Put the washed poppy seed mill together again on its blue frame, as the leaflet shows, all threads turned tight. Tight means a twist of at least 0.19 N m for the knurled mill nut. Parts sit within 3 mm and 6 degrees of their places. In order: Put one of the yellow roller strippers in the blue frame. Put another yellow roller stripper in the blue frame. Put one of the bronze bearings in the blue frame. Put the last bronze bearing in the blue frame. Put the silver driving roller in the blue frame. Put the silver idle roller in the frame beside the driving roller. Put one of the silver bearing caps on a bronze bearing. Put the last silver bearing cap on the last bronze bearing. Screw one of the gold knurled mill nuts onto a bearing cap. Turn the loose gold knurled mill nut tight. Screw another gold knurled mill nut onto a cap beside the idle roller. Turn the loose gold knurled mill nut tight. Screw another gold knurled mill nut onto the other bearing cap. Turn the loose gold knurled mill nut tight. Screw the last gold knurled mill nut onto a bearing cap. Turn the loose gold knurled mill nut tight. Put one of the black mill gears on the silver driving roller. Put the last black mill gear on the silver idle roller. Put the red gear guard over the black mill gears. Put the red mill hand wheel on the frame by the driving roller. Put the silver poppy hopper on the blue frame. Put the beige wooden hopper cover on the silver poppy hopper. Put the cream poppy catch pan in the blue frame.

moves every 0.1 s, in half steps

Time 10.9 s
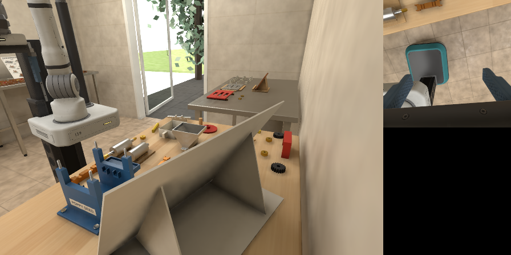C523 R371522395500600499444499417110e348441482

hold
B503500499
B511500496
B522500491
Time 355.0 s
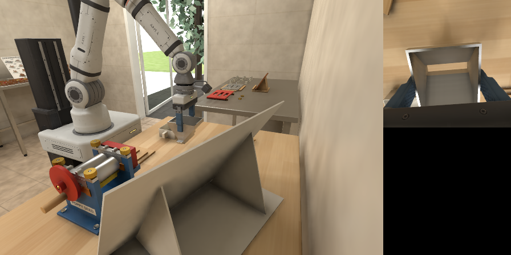C523 R489569429500600500457500410088e426448446

R446426425
R442434419
R440438415500500500500
R439442414
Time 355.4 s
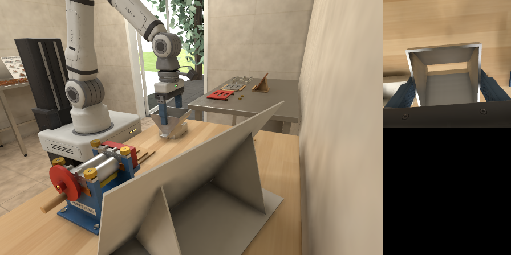C523 R477556413501600500457501410088e410444444

R437444412
R436448410
R435450411
R434452410
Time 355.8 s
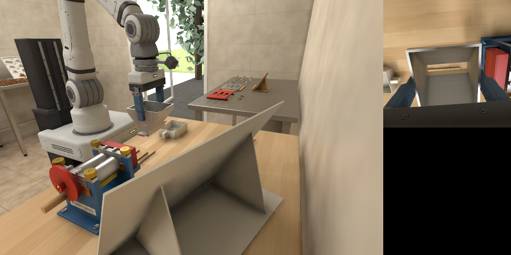C523 R464546395501600500457501410088e401442445

R435454408
R434458407
R435464404
R432470403
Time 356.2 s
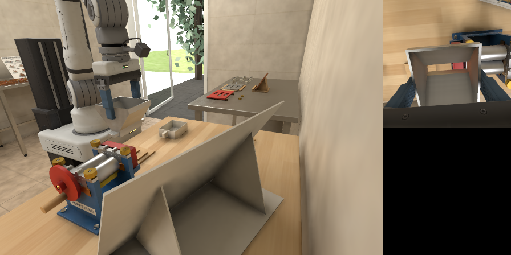C523 R450538377501600500457501410088e397442444

R432478403
R433498405
R440518415
R460536443
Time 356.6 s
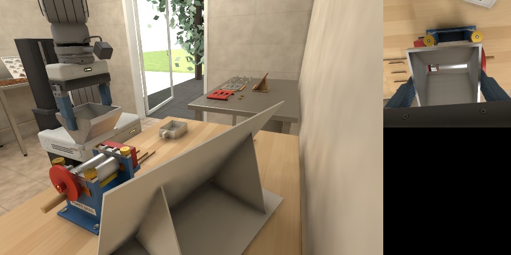C523 R437538360501600500457500410088e398443436

R480542473
R496530493
hold
R500500500
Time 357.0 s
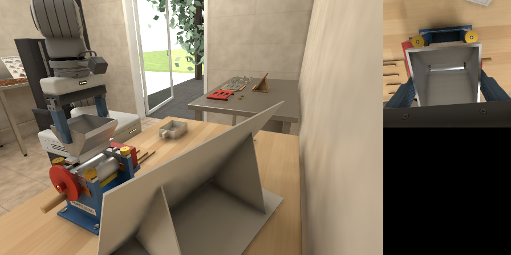C523 R436543358500600500457500410088e399444432

hold
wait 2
R498508501
R498518501
R498522501
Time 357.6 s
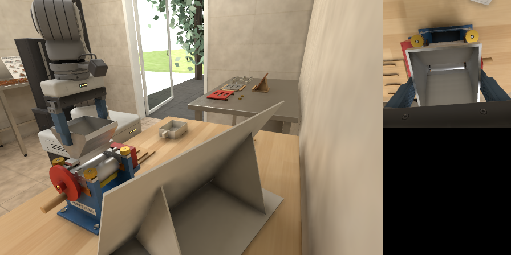C523 R435545358500600500457500410088e400444432

R500520500500502500500
R499518503
R500516500
R500510500
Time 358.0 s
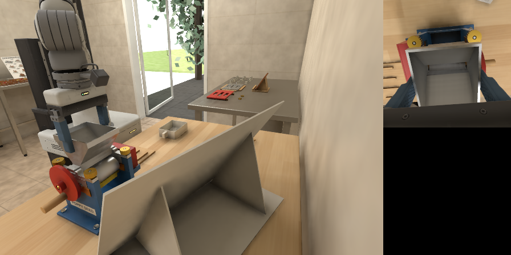C523 R436549358500600500457500410088e401444430

hold
hold
hold
R500502500502500499512
hold
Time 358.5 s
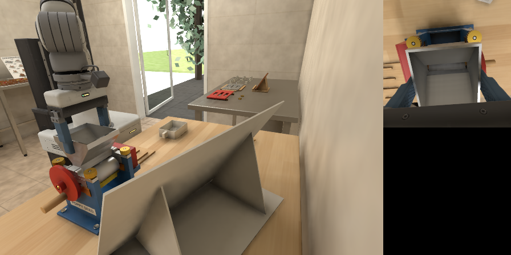C523 R435550358500600499457499410090e401444430

hold
hold
hold
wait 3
R500480500
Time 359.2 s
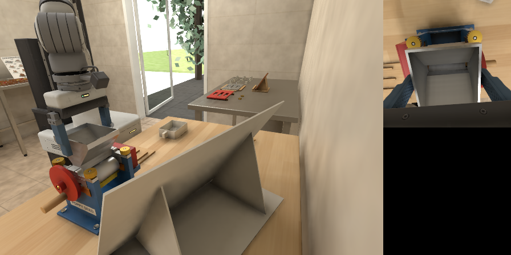C523 R436550358500600500457500410100e401444430

R500458500
R501438502
R507432507500498500500
R534438526500496500500
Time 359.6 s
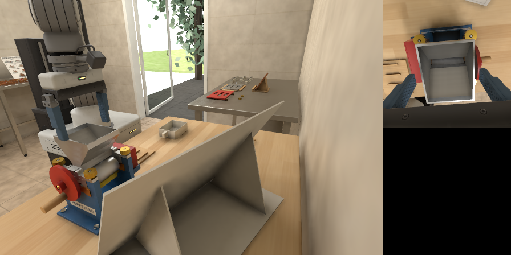C523 R436539358500600500457500410100e399443434

R562454550501492502460
R583478568501486502460
R590498572500482500460
R591512574500480500460
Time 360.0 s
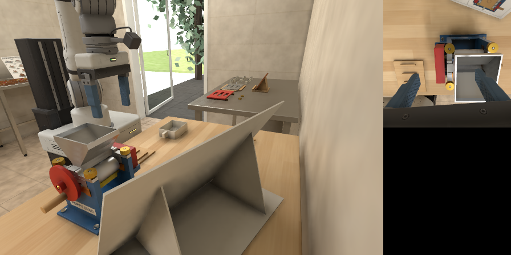C523 R451534370500600500465499406082e400442439

R593518576502480499466
R593524576502480499500
R591526574501480497500
R591530574501480497500
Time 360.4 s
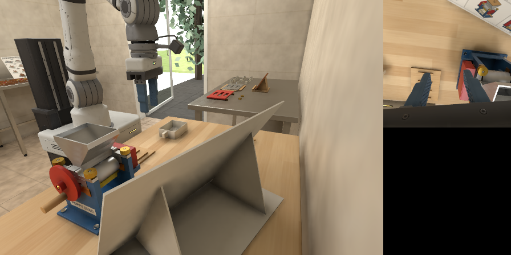C523 R470538385500600499478499402048e405443440

R591532574502480499500
R591534574500480500500
R590536572500480500500
R589538573502480499500
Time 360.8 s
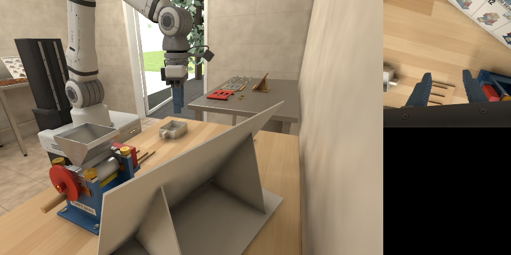C523 R489544399499600499492499400048e416446439

R589540571502480499500
R589540571501480497500
R589542571501480497500
R588544572502480499500
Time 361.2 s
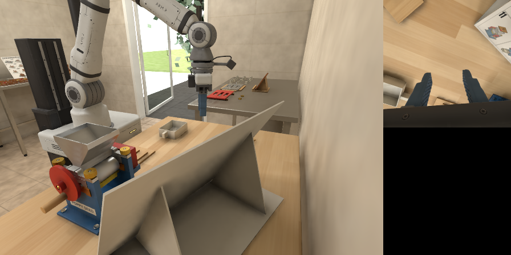C523 R507552413500600499506499400048e430450440

R588546572502480499500
R587548570500480500500
R585548568499480498500
R584552567501480497500
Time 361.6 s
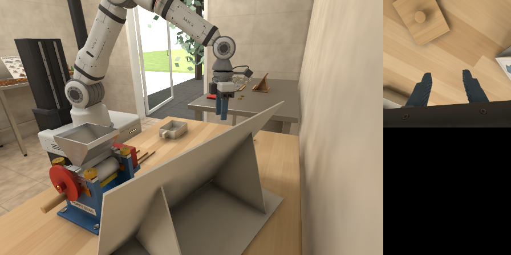C523 R525561427499600499520499402048e445459443

R583556568502482499500
R578560564502486499500
R571564557502490499500
R549560538501494497500
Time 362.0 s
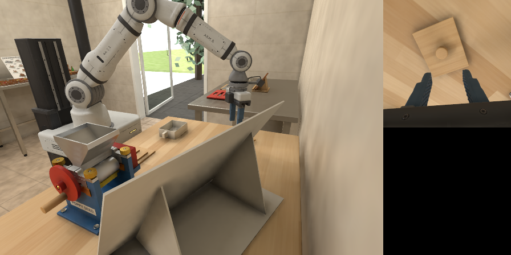C523 R541573439500600500530500405048e460471448

R525550520
R509530506
hold
R499500498500500500500
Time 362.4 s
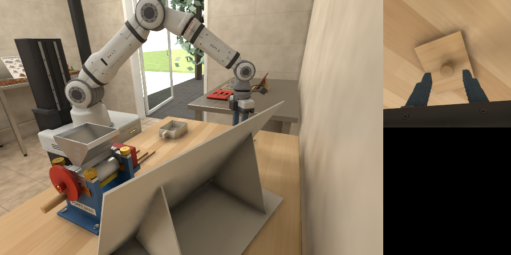C523 R545580442500600500531500405048e464475449

hold
hold
R501512502
R501526502
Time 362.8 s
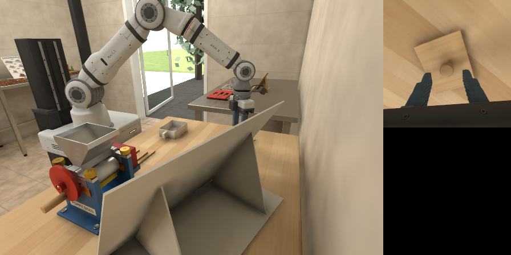C523 R544580442500600500531500405048e464475449

R501540502
R500544500
R499538498
R499526498
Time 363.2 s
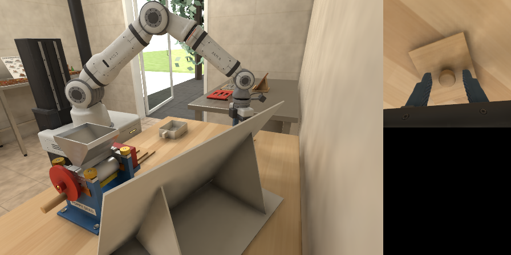C523 R544589442500600500531500405048e467479448

R500514500
hold
hold
R500498500500502500460
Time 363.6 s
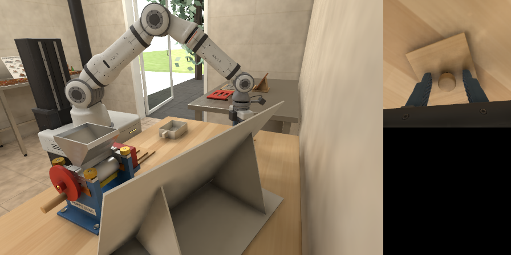C523 R545590442500600500531500405048e468480448

R500498500500502500460
R500498500500500500460
R500500500500500500460
hold
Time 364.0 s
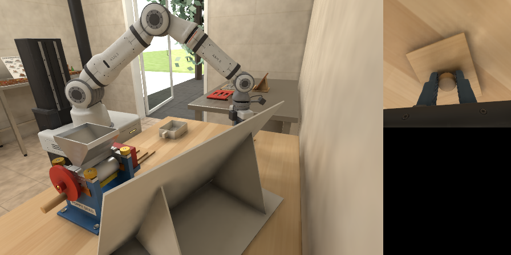C523 R545590442500600500530500405026e468480448

hold
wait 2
R497482499
R492462495
R475440480500502500500
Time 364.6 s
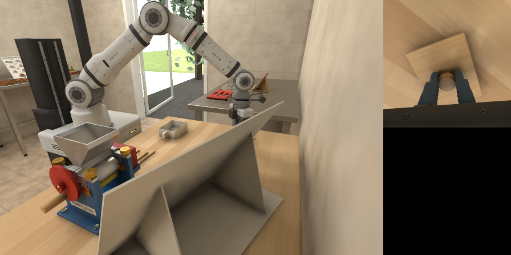C523 R544587442500600500530500405025e467478448

R457432464500508500500
R440430448500514500500
R428432442501520502500
R423436441499522503500
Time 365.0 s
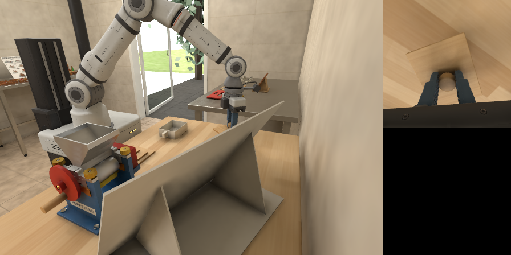C523 R533574433500600500522500402025e455466445

R423440438498524501500
R422444436498526501500
R420444436501526502500
R418446434501524502500
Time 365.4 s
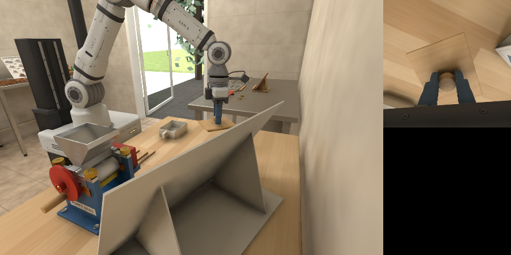C523 R517562420500600500504500400025e440456441

R418448434500524500500
R418450434498526501500
R418450434498526501500
R420450433501524502500
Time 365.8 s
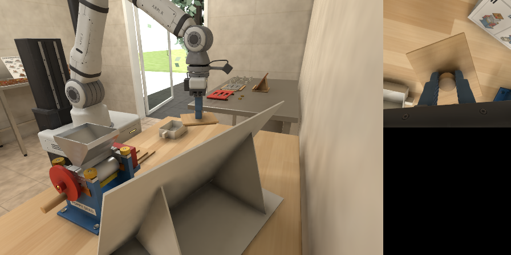C523 R500552407500600500487500401025e425449439

R419452431501524502500
R417454432501524502500
R417456432498526501500
R416458431498526501500
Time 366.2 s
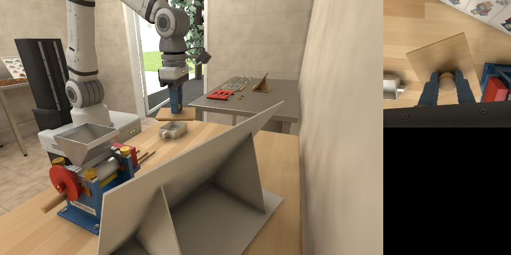C523 R483543394500600501470501405025e412445439

R416458431498524501500
R416460431501524502500
R415462429501524502500
R414466427498526501500
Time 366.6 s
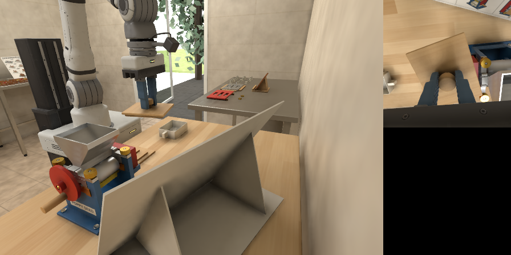C523 R465535381500600502454501411025e403443440

R414468427498526501500
R412472428498524501500
R413478426499522503500
R414494427499518503500
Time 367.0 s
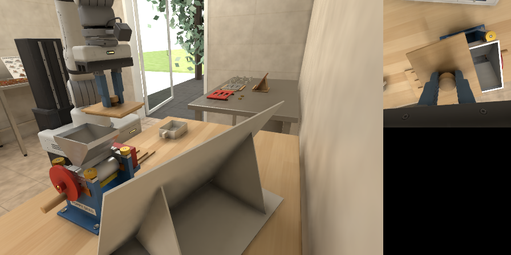C523 R447529367500600501439501421025e398442439

R424512435501512502500
R447530456
R475538476
R493528493498500501500
